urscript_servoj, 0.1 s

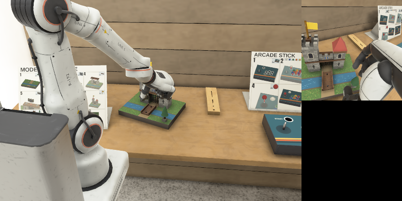R joints 25 -11 146 -102 -4 135, 503 -138 171, 31 26 -92, 68 -73 2, 34, tips 22 28 161, 22 105 162, 9 62 105, -14 57 94, -30 55 84. Torso joints 536. Base. Camera -521 -351 794, 83 18 -53, 21 -98 -1
servoj([0.4342, -0.1974, 2.5568, -1.7810, -0.0739, 2.3647])
rq_move(192)
set_thumb([0.022, 0.028, 0.161])
set_index([0.022, 0.105, 0.162])
set_middle([0.009, 0.062, 0.105])
set_ring([-0.014, 0.057, 0.094])
set_little([-0.030, 0.055, 0.084])
set_torso([0.536])
set_base([0.000, 0.000, 0.0000])

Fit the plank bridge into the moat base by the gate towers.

servoj([0.5411, -0.2137, 2.5290, -1.8884, -0.2784, 2.4183])
rq_move(193)
set_thumb([0.022, 0.029, 0.161])
set_ring([-0.015, 0.057, 0.093])
set_little([-0.030, 0.056, 0.084])
set_base([0.000, 0.000, -0.0001])
